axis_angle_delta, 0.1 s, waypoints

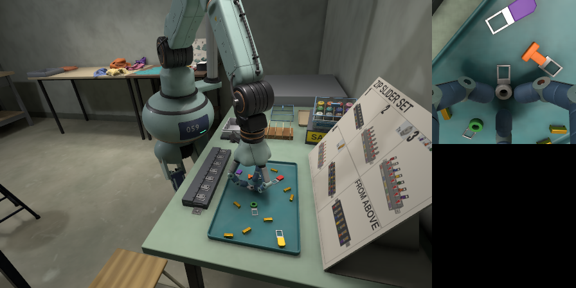R 501 -63 18, 0 0 -100, 56 83 0, 24, tips 0 -20 133, 17 10 132, -17 10 132. Base. Camera 878 -403 433, -75 46 -48, 56 82 -8

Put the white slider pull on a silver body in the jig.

position: 0.0 0.0 -0.8; rotation: -0.01 -0.15 0.99 0.7; gripper: 2.4; thumb: 0.0 0.0 -0.1; index: 0.0 0.0 0.0; middle: 0.0 0.0 0.0
base: 0.0 0.0 0.0
